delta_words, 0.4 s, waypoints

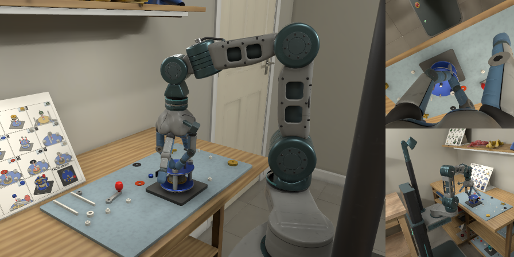R -38 395 852, -1 100 0, -97 -1 25, 0, tips 0 -8 157, 118 0 143, 0 8 157, -119 0 143. Base. Camera 507, 1 32 95, 100 -2 0

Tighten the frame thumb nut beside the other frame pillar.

R down 1 cw 57t500515491i489500508m500478486r511500508 B500500500
